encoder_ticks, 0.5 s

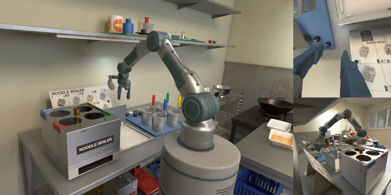R joints -7 43 82 -8 37 25, 747 72 197, 33 -4 -94, 21 98 3, 52. Torso joints 197. Base. Camera -539 642 602, 82 -51 -27, -51 -86 6
1965,2536,2977,1960,2465,2334,52,197,0,0,2048

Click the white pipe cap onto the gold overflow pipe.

2064,2699,2779,1999,2431,2156,52,197,0,0,2048
